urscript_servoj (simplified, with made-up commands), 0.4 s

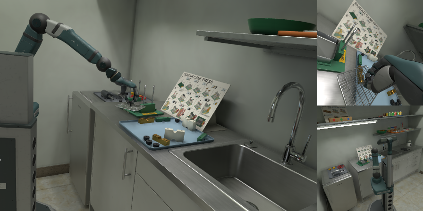R joints 99 16 107 8 0, -16 -594 1027, -3 -20 -98, -15 -97 20, 9, tips 15 34 124, 21 57 125, 4 59 126. Torso joints 571. Base. Camera -1379 -433 1371, 94 -22 -25, -20 -97 12
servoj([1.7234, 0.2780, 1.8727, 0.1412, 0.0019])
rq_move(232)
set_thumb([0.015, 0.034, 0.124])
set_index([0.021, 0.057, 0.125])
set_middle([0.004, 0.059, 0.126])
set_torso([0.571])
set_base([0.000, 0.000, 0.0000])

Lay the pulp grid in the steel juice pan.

servoj([1.7216, 0.2795, 1.8708, 0.1422, 0.0030])
rq_move(255)
set_thumb([0.016, 0.050, 0.118])
set_index([0.020, 0.048, 0.121])
set_middle([0.005, 0.052, 0.123])
set_base([-0.123, -0.015, 0.2447])
